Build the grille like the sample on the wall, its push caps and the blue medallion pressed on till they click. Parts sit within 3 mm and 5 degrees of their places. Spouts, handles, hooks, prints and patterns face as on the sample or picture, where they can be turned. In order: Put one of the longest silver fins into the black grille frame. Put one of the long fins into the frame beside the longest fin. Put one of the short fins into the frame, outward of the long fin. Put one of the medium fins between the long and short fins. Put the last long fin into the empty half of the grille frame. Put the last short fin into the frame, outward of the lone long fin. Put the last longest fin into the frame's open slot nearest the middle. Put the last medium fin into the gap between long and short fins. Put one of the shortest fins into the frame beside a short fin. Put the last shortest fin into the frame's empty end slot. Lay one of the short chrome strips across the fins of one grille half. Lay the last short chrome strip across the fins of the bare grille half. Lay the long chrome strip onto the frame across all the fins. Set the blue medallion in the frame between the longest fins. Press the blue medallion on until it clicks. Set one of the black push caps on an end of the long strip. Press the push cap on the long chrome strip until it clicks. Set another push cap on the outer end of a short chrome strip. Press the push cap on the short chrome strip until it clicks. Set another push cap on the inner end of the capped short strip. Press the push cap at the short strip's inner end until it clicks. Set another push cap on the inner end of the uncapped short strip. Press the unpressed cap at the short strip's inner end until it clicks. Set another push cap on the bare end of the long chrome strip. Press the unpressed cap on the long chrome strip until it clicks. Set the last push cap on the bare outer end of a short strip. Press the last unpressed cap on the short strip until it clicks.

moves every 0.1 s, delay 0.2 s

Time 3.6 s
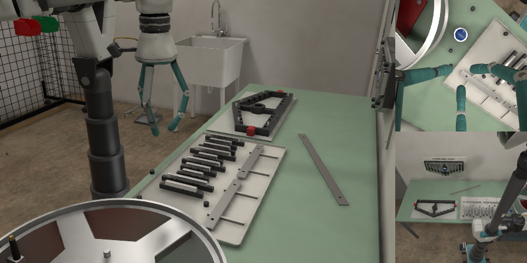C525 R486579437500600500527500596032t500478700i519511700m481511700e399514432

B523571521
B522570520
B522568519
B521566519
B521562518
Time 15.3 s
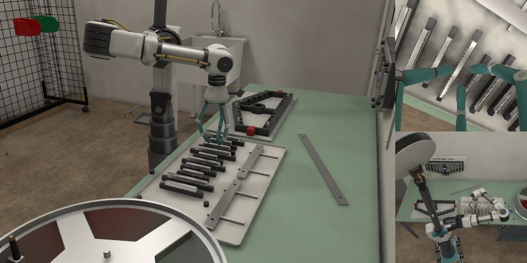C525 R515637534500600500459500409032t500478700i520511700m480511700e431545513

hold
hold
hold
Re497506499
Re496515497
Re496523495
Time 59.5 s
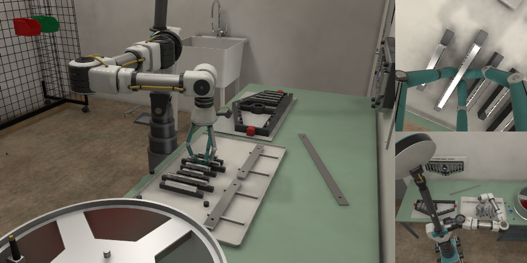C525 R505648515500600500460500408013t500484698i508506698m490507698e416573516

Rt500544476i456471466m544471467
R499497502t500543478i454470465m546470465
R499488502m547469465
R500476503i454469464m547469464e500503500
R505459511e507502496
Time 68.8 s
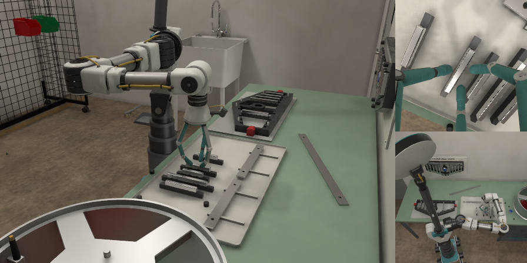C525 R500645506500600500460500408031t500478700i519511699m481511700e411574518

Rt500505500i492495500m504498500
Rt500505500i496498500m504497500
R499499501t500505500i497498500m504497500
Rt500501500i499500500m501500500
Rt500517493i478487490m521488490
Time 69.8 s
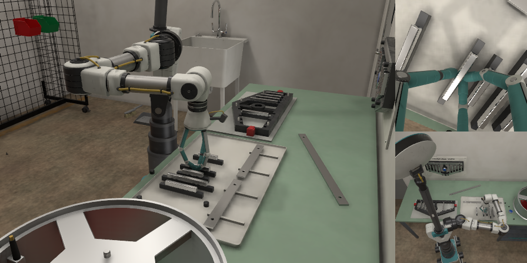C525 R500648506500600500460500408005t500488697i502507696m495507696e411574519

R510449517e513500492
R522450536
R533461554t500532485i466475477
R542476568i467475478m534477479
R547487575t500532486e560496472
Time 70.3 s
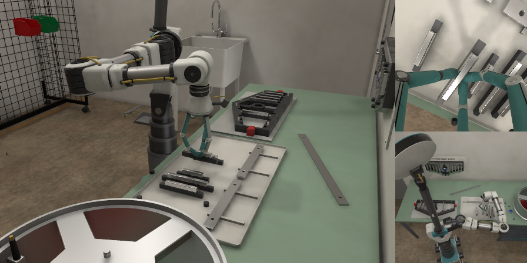C525 R503634512501600500460500409005t500488697i502507696m495507696e417574515

R548494578501500500500e570498473
R548497579i466475478
R548498579i467475478
R548499579
R548499579t500531486
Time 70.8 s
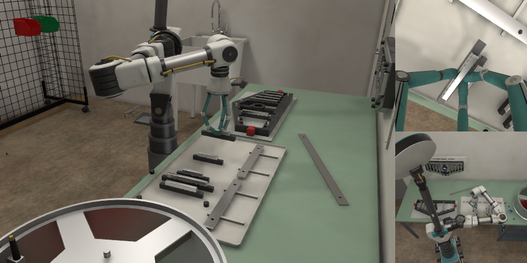C525 R521629540500600500460500408006t500488697i502507696m495507696e445572505

R548499580i468475479m533477480
R548499580
R547499580i467475478e602497519
R547500579m534477479e598497527
R546503577501500499500e591496535
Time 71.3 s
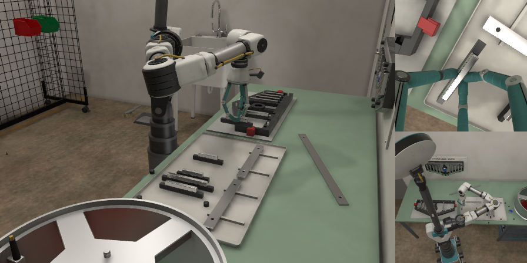C525 R538629567500600500460500408006t500488697i502507696m495507696e478571504

R541509568
R533516557
R521520538
R511521521
R504515509
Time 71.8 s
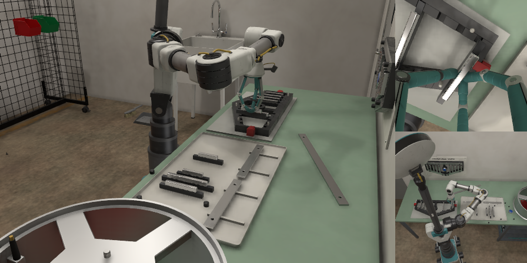C525 R556633596500600500460500409006t500488697i502507696m495507696e517571519

hold
hold
hold
R499500501
hold
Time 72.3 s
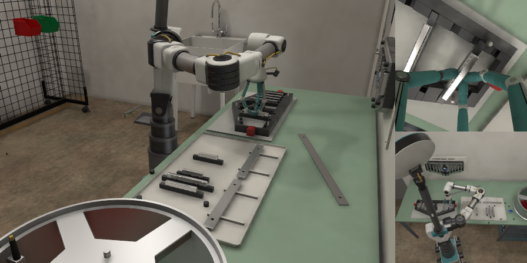C525 R558638600500600501460501408006t500488697i502507696m495507696e519573521

R499500501500499500500
R500501502501496501500
R501503502501494502500
R502505502501494502500
R501505501
R500506501
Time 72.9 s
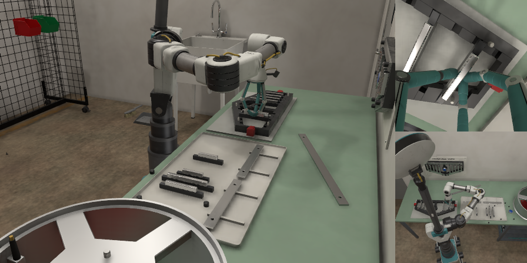C525 R559639600499600502463501407006t500488697i502507696m495507696e519574521

R499506501
R499508501
R499510502
R499510501
R499508501t500524490i474481485m526482486
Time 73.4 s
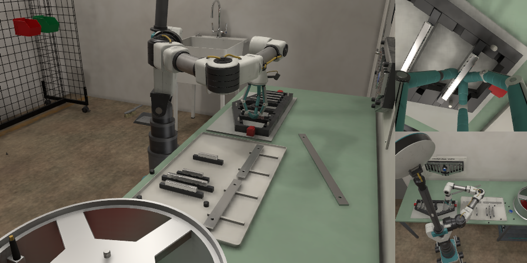C525 R559641600498600502465501406006t500488697i502507696m495507696e519575521

R499505501t500508497i491493496m509494496
Rt500499500i501500500m499500500
Rt500499500i501501500m499501500
Rt500499500i501501500m499501500
Rt500499500i502500500m499500500
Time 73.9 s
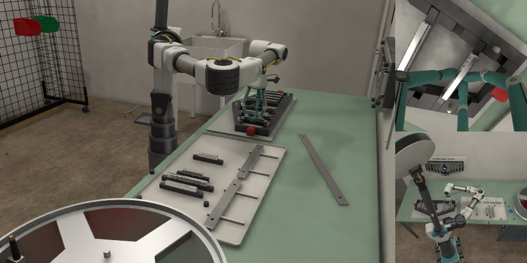C525 R559644600498600502465501406009t500486698i503508697m493508697e519576521

Rt500497500i503501500m498501500
hold
hold
Rt500501500i503501500m497501500
R500497501t500501500i504501500
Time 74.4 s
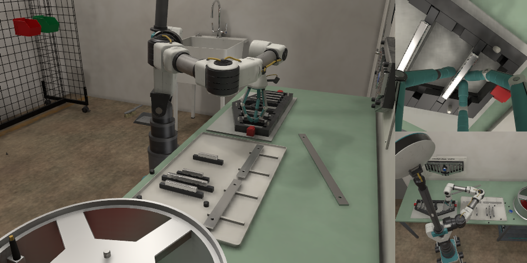C525 R559644600498600502465501406015t500483698i507510697m491509697e518576521

R499489501i505501501m497500501
R498478499t500497501i506501501m495501501
R491465488t500495501i507501502m494501502
R482457472t500495501i506500501m494501501
R470462452499501500500i505500501m496501501e445486469
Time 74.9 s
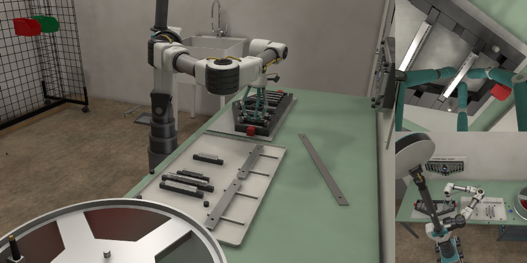C525 R559641600498600502465501406022t500482698i513511698m486510698e518574520

R461472436e423491462
R455485426e406496462
R453492422500501500500
R452496421499502500500t500499500
R451498421
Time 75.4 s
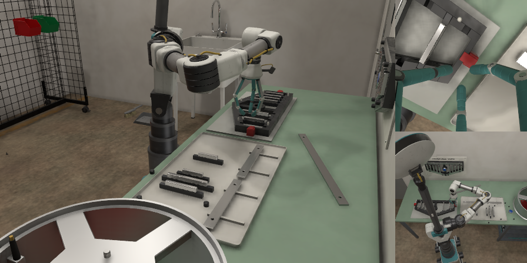C525 R547630579499600502465501406031t500478699i519511699m481511699e490571507

R451499421
R451499420
R451498420499501500500e401505511
R451498420499502500500
R452499420
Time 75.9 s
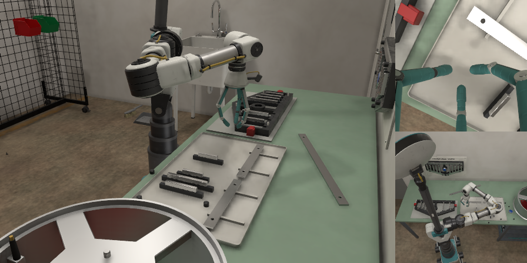C525 R529630548499600502463501407031t500478699i519511699m481511699e450571504

R452499420
R451499420499501500500e437503525
R451499420e447502524
R451502421498501500500e456505522
R453506423498501500500e465503519
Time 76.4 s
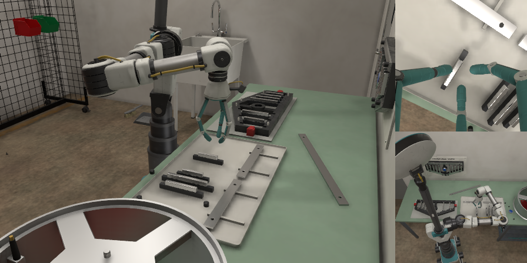C525 R513629519500600502462501408031t500478699i519511699m481511699e426573511

R459516433e474503515
R466524446499501500500e482502511
R477528465e489503507
R487525481
R494517493
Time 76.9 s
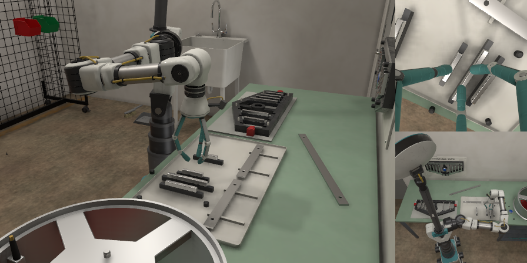C525 R497633491500600501460501408031t500478699i519511699m481511699e413574518

hold
hold
R500500501
hold
hold
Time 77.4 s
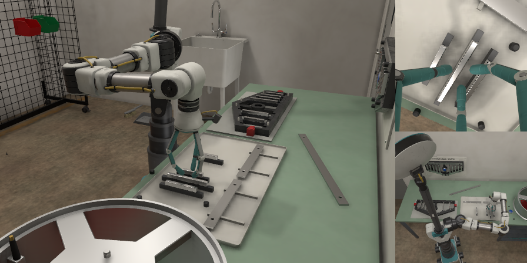C525 R494640486500600500460500408031t500478699i519511699m481511699e411574519

R500504501
R500510501
R500516501
R500518501
R499516501
R499512501t500502500i499499500m501499500
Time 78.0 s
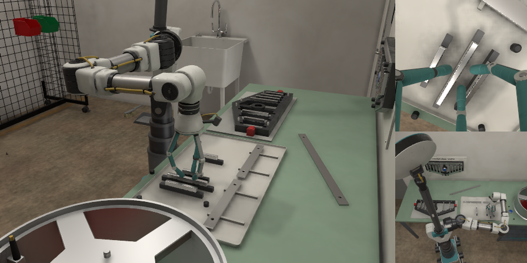C525 R494643485500600500460500408031t500478699i519511699m481511699e411574519

R499507501t500507500i494496500m506496500
Rt500500501i499499500m500499500
Rt500511497i485491495m515491495
Rt500501500i499499500m501499500
Rt500504500i498499501m502499501
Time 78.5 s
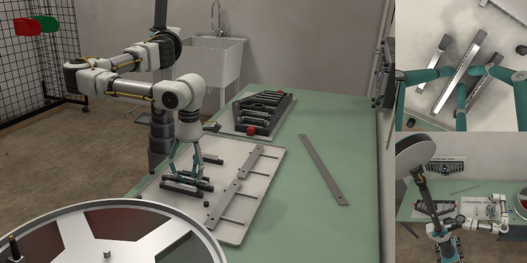C525 R494648485500600500460500408024t500481700i516509699m484509699e411575519

Rt500501500i501500501m499500501
Rt500520492i476485489m524486489
Rt500537482i456474472m544474472
Rt500545475i451469464m549470464
R499497502t500542477i455470465
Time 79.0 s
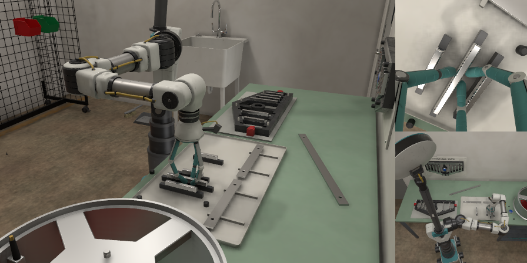C525 R494648485500600500460500408006t500486698i505506696m496506696e411575519

R499489502t500543478i454469465m546469465e500503500
R500477503e502502499
R505459510e505499497
R511447521e507496495
R521450542e515494491
